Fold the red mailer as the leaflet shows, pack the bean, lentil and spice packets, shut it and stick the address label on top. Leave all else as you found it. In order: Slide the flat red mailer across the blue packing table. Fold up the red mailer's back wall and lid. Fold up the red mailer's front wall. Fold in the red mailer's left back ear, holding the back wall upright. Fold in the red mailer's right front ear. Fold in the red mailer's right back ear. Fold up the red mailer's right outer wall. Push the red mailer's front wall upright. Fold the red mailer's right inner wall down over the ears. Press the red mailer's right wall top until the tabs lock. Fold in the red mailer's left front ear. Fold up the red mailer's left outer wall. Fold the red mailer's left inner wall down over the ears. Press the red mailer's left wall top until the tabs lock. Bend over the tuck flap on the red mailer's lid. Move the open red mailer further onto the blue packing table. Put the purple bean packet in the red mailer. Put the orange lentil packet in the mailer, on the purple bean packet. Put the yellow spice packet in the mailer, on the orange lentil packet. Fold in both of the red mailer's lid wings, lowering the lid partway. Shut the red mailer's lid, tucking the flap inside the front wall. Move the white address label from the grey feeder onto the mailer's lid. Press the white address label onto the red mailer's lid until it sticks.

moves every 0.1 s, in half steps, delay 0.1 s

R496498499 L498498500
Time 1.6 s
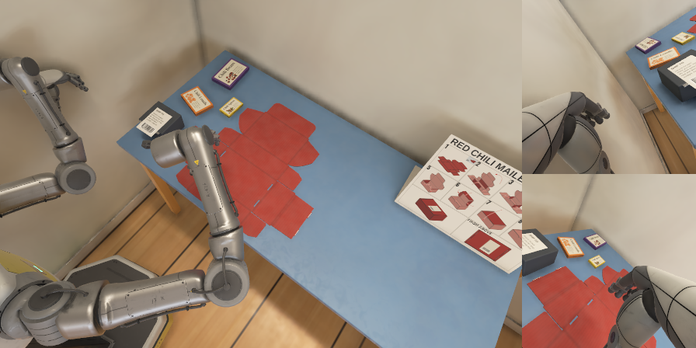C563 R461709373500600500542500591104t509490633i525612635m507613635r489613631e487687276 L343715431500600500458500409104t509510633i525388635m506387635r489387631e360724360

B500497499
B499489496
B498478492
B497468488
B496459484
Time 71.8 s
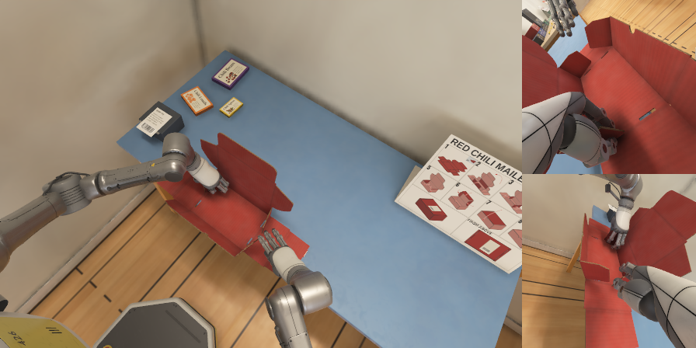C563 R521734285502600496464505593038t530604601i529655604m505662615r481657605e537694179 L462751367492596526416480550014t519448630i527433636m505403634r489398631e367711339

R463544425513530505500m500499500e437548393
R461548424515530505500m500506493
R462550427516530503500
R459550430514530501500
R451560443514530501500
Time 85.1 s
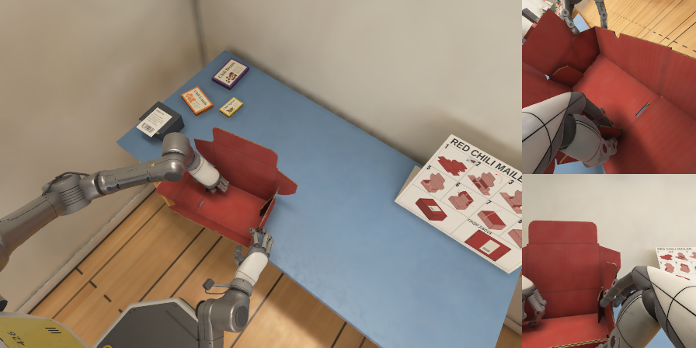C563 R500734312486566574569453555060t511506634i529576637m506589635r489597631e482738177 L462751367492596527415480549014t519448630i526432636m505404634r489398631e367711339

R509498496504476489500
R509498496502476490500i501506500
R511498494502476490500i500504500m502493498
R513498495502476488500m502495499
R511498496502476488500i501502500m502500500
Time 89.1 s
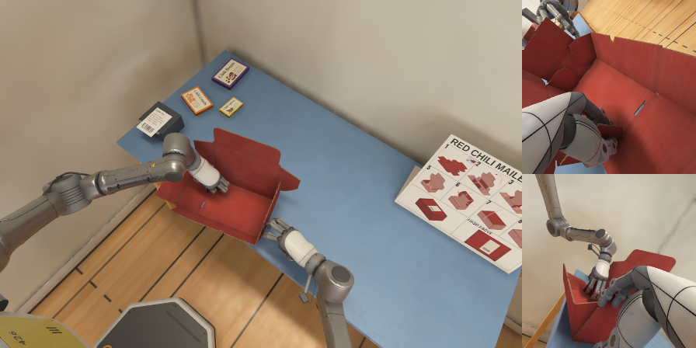C563 R520734314458580543448440561062t512510634i529584636m507591635r489593631e545680200 L463751367492596527415480549014t519448630i526432636m505403634r489398631e367711339

R512502523500498500500i498513499
R512500521i497508499m500502500
R510502520498498500500i496506499
R510502522
R510500522500498500500i498503500
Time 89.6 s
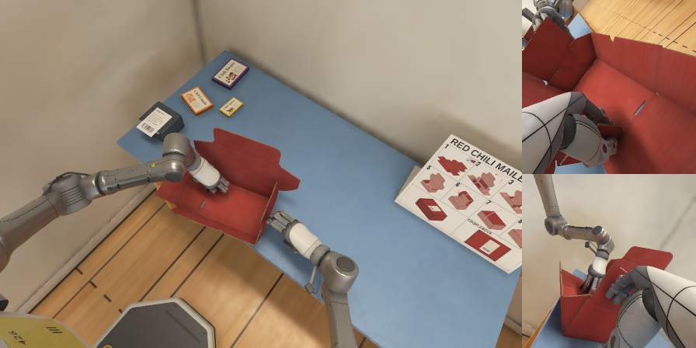C563 R524735320457580542447440560077t511505634i524598635m506597635r489597631e545681208 L463751367492596527415480549014t519448630i526432636m505403634r489398631e367711339

R505502513500502500500i499501500
R501504504500506500500
R496506497502508502500i501500501
R496506497502508502500i501499501
R496506499500508502500i502499501
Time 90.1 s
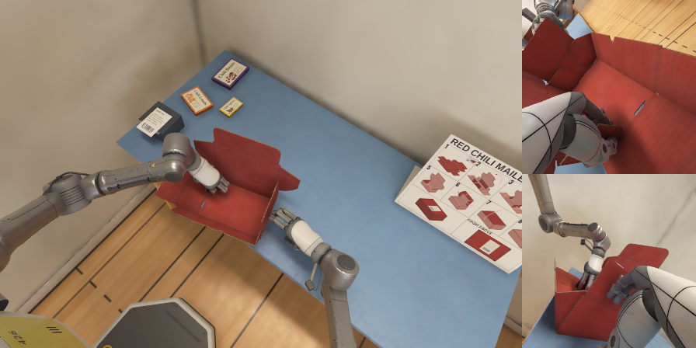C563 R524736321458579544451439562077t511505634i523599636m506597635r489597631e544683207 L463751367492596527415480549014t519448630i526432636m505403634r489398631e367711339

R496504499499508504500i501498500
R493504494491514504500i501499500
R491504492483520505500
R490502490478522506500i501500500
R490502490476522505500
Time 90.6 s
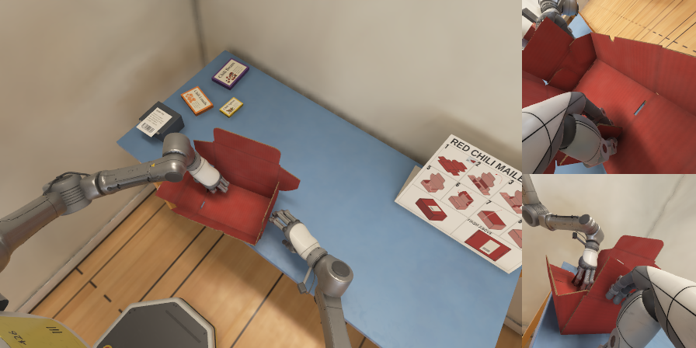C563 R523738319461582541463445575076t511505634i524597636m506597635r489597631e545681202 L463751367492596527415480549014t519448630i526432636m505403634r489398631e367711339

R492502490476520505500
R492502490476522507500
R488502491481522510500i501500499
R487504495489524514500
R486508497492524517500
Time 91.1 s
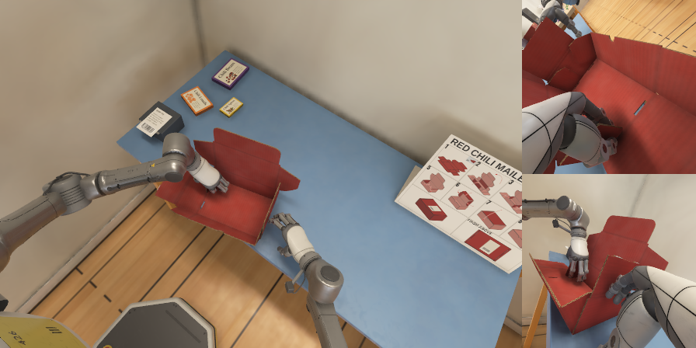C563 R521738316461585534486457589076t511505634i526598635m506597635r489597631e547676197 L463751367492596527415480549014t519448630i526432636m505403634r489398631e367711339

R484508497492524517500i499498500
R484508497492526517500i499497501
R484510497492526517500i498496501
R484508497492526519500
R484506497492526519500
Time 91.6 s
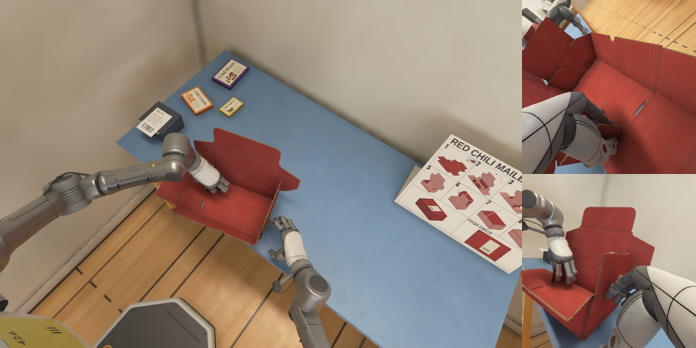C563 R517740315455580539514464592075t511505634i525596635m506597635r489597631e544682191 L463751367492596526415480549014t519448630i526432636m505403634r489398631e367711339

R484508497492526517500
R484510497492526517500
R482510500497526516500
R481506504503526513500
R481502504506528511500
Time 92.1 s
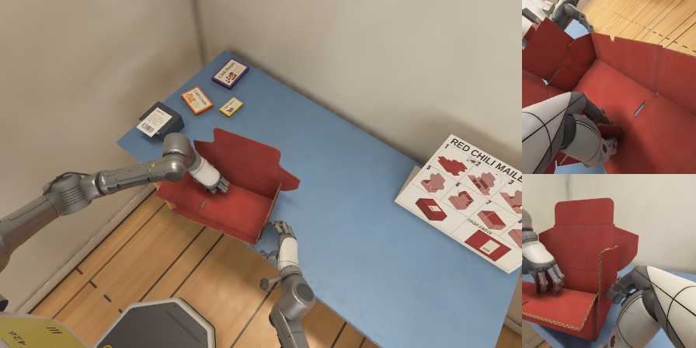C563 R514741314453575548542471586075t511505634i524595635m506597635r489597631e538695184 L463751367492596526415480549014t519448630i526432636m505403634r489398631e367711339

R481502502505530513500i500501500e445576480
R483502505507530514500e440576483
R483504505508528512500i501501500
R481504504508528512500i501501500
R483504505508528512500
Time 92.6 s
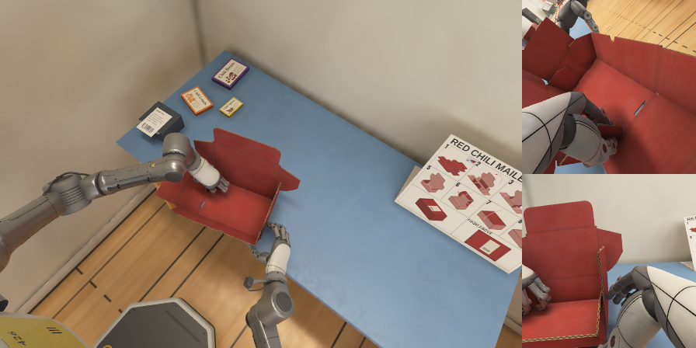C563 R510741315460566563567474570075t511505634i524596635m506597635r489597631e522714179 L463751367492596526415480549014t519448630i526432636m505403634r489398631e367711339

R489502504505520507500
Ri501500500
hold
hold
R500496508
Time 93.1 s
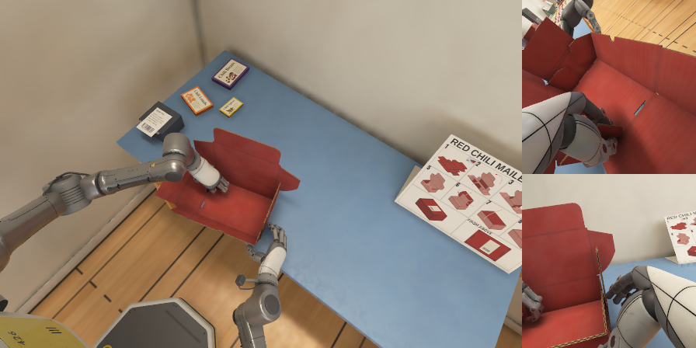C563 R509742316463563568573475563076t511505634i525596635m506597635r489597631e515721179 L463751367492596526415480549014t519448630i526432636m505403634r489398631e367711339

R503490515500500498500
R503488517501500496500
R503488515
R505488515503498496500t500502500i500498500m500499500r500498500
R505488517t500507500i500495500m500498500r500494500
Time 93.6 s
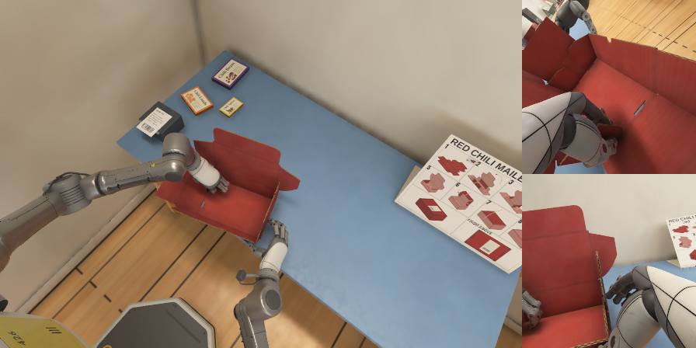C563 R510739320465563569573472563076t511504634i525596635m506597635r489596631e516720182 L463751367492596526415480549014t519448630i526432636m505403634r489398631e367711339

R505490517501500496500t500513500i500493500m500496500
R505490515t500511500
R505488515502500498500t500508500i500496500m500496500r500498500
R503488515503498496500t500504500i500497500m500496500r500495500
R500490512502496490500t500503500m500496500r500494500
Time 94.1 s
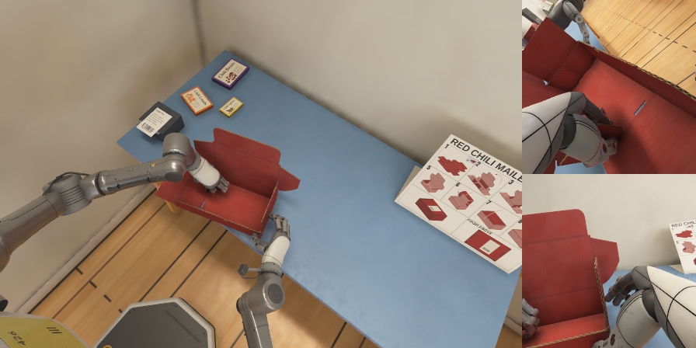C563 R512736323466563570572469563062t512512634i524588635m506591635r489589631e517720186 L463751367492596526415480549014t519448630i526432636m505403634r489398631e367711339

R496490509503492484500t500502500r500495500
R492490509504490482500
R492492509504490482500t500502500i501500500
R492494507
R495498505501496496500t500503500m500501500
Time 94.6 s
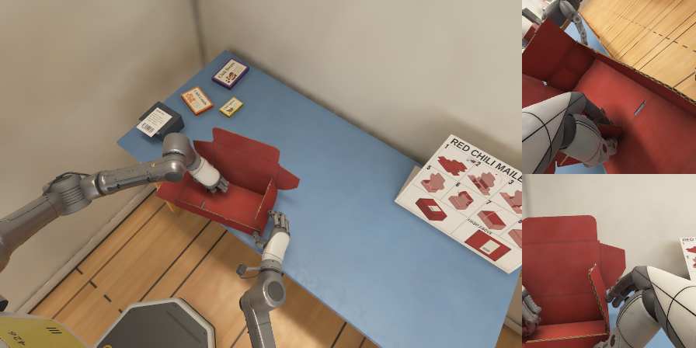C563 R512734325470566569563459566064t512509634i523589635m506589635r489585631e518719187 L463751367493596527415480549014t519448630i526432636m505403634r489398631e367711339

R495500505t500503500
hold
Ri502500500
Rt500501500i502502500m500502500r500503500
R492500507498498500500t500498500i502506500m500506500r500509500
R485502511495496495500t499496499i501508500m500508500r500513500
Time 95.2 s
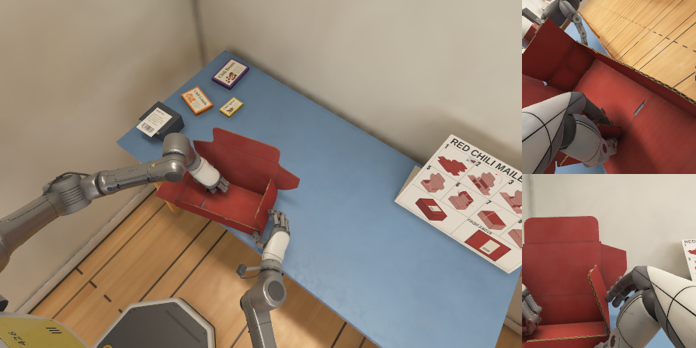C563 R511734325470566569562459567067t511507634i524591635m506591635r489586631e519718187 L463751367492596527415480549014t519448630i526432636m505403634r489398631e367711339

R477504514489494492500r500511500e530474523
R474506515488494489500i501504501e535468528
R475508513486494489500t500499500i502501501e532470531
R480506510485494485500i502499501
R484506509484494478500
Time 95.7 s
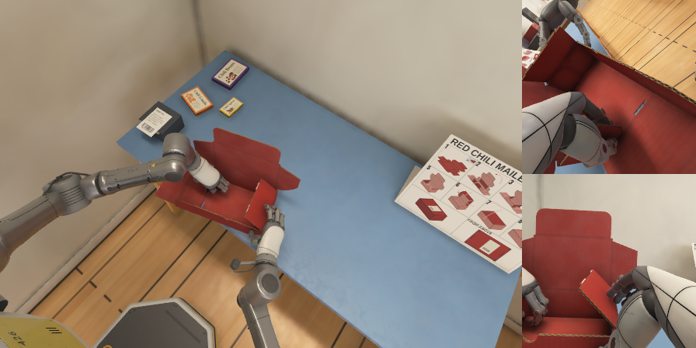C563 R507735327474574562556460572080t511504633i525601636m505600635r489599631e526712194 L463751367492596527415480549014t519448630i526432636m505403634r489398631e367711339

R488508510483496476500i501497500
R488508508483496476500m502497501
R486508507483496476500
R486508507483496476500i500498500m502496501
R489510506483496476500e519472537
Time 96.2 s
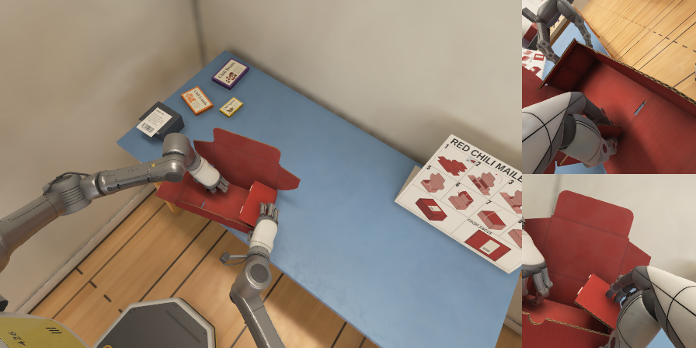C563 R506736328491585551546458578080t511504633i526599635m506601635r489599631e531706202 L463751367492596527415480549014t519448630i526432636m505403634r489398631e367711339

R489512504483496476500m501494501e515474538
R491512504485498476500e511480537
R491512504485498476500i499499500e506484538
R491512504482498478500i499500500m501493500
R491512504484498478500
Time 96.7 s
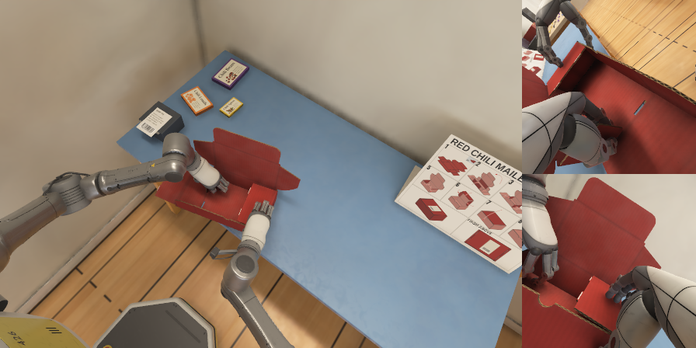C563 R505738329511591541535458584079t511503633i525597635m506600636r489599631e533701211 L462751367492596527415480549014t519448630i526432636m505403634r489398631e367711339

R493510503489498485500i500501500m501493500
hold
Rm501494500
Rt500501501
Rm500494500
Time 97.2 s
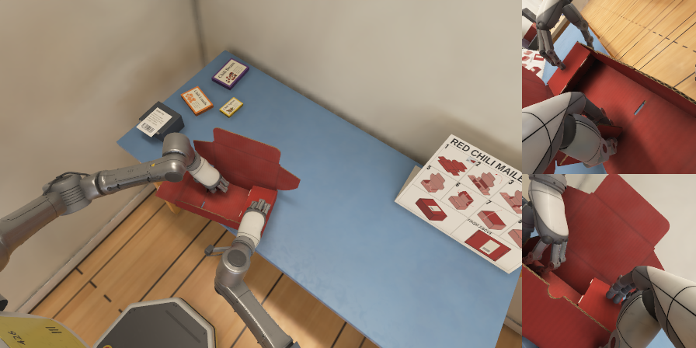C563 R505739329519591536531460586079t511503634i525598635m507598635r489599631e533700214 L462751367492596526415480549014t519448630i526432636m505403634r489398631e367711339

hold
Re477534491
Rt500503500i500498500m499497500r500497500e449570479
Rt500507500i500496500r500494500e432584475
Rt500507500e422584482
Rt500507500i500497500r500496500e415580486
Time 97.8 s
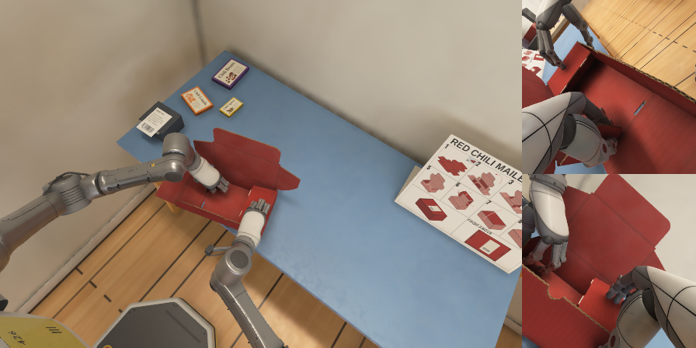C563 R504738329518592535530461587076t511504634i525595635m506599635r489595631e520716209 L462751367492596526415480549014t519448630i526432636m505403634r489398631e367711339

Rt500507500i500498500m500496500r500497500e409574493
Rt500507500i500498500m500495500e408564499
Rt500504500i500499500e438540501
Rt500503500i500501500m500496500
Rt500502500
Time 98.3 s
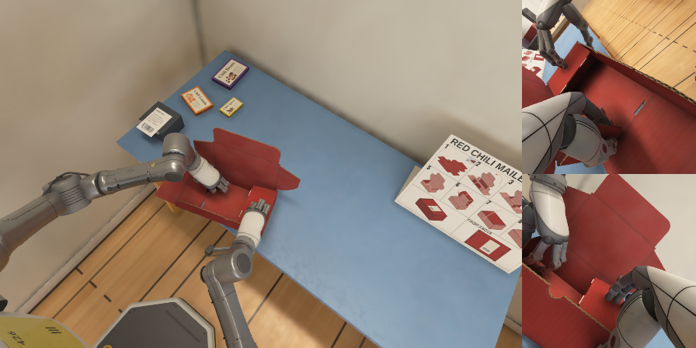C563 R504739329519592536530460587074t511505634i525593635m506599635r489593631e504729208 L462751367492596526415480549014t519448630i526432636m505403634r489398631e367711339

Rt500502500i500502500
Rt500501500m500497500
R495504497496500499500
R481504492489492492500
R475506491486486487500t500501500
R483508492486482491500
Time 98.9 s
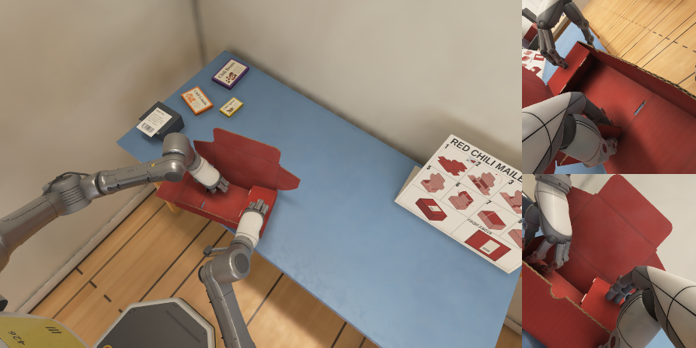C563 R502739328522592533525462589075t511505634i525595635m506598635r489591631e505728208 L462751367492596526415480549014t519448630i526432636m505403634r489398631e367711339

R495508495486478497500t500498500i500504500m501500500r500508500
R496506497486478499500i500503500
R499506496485478501500
R503504496487478501500
R505502495487478503500m500498501
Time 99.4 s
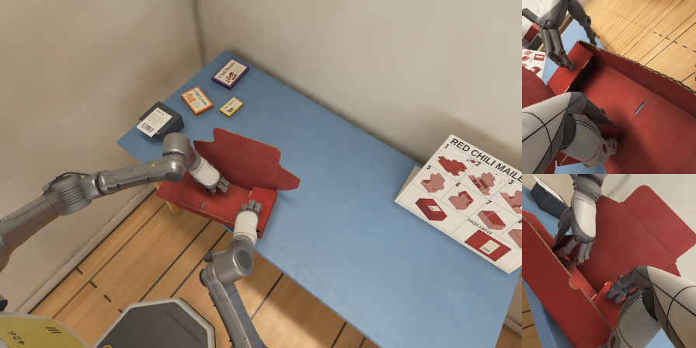C563 R500740327520595526505473596079t511504634i525598635m507600635r489599631e516720208 L462751367492596526415480549014t519448630i526432636m505403634r489398631e367711339

R506500493485478503500m500497501
R506500493485476503500
R505502495485476503500m500495500
R505502495485478503500
R505502495485476505500m500495500
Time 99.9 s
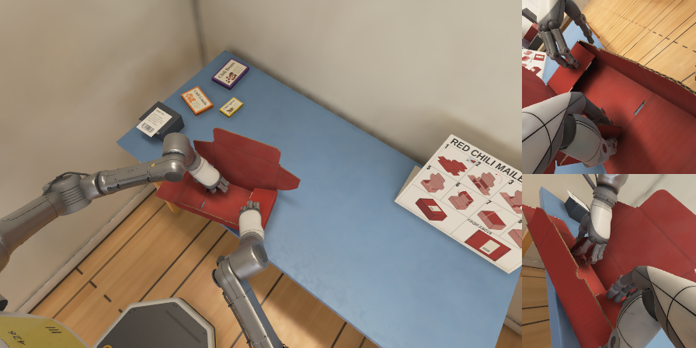C563 R502740325514597518484484598079t511503634i525598635m506600635r489599631e527709210 L462751367492596526415480549014t519448630i526432636m505403634r489398631e367711339

R507502495487474505500m500495500
R509504496487474505500m500495500
R509504496487474505500
R510504500487472505500r500499500
R513504505487470503500
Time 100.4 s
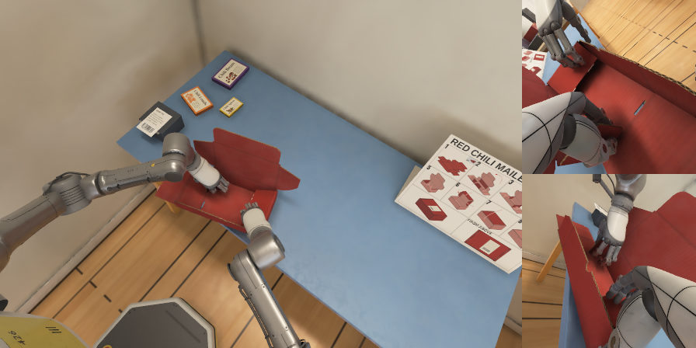C563 R503741323507599509461495592078t511503634i525598635m507597635r489599631e536696213 L462751367492596526415480549014t519448630i526432636m505403634r489398631e367711339

R513506505487470503500
R515506507489468504500
R516506512489466502500m500499501
R518508514490466500500m500500501
R518508514490464498500m500501501
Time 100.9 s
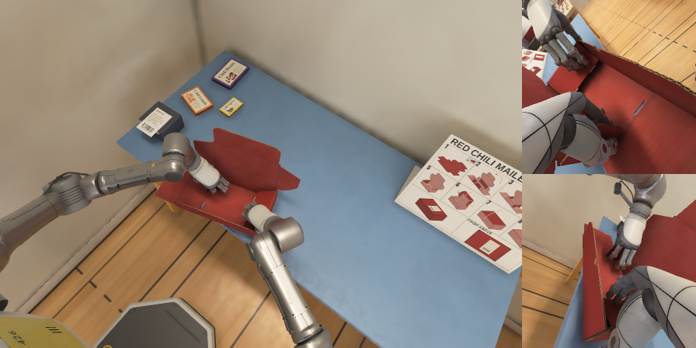C563 R507743325503600500435502576077t511503634i525598635m507596635r489599631e540685223 L462751367492596526415480549014t519448630i526432636m505403634r489398631e367711339

R516508513492466498500
R513506515493468496500m499500500
R513506515493472492500
R513506515495474493500m499500499
R514508513495474493500
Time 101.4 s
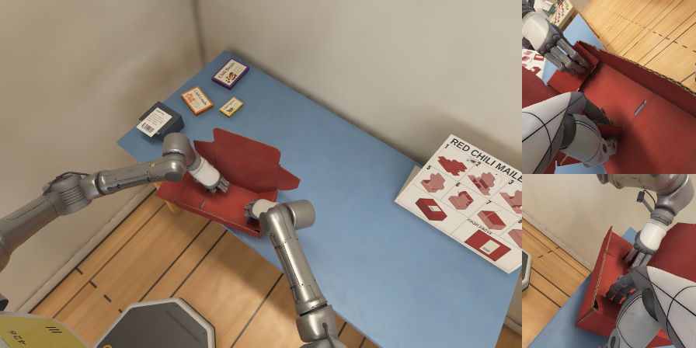C563 R511745328507600496415508553078t511503634i525598635m507598636r489598631e537680235 L462751367492596526415480549014t519448630i526432636m505403634r489398631e367711339

R514508513496474491500
R510506512495478493500
R507502508497488495500m500498500
hold
hold
